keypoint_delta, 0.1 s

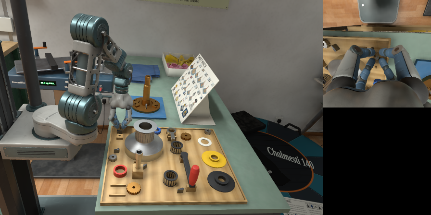R -126 660 952, 1 99 -17, 64 12 76, 22, tips 0 -20 157, 21 0 157, 0 20 157, -21 0 157. Base. Camera 1550, 5 50 87, 99 -10 0

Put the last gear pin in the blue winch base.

R500500500503501503497500497t500504500i495500500m500496500r505500500 B500500500
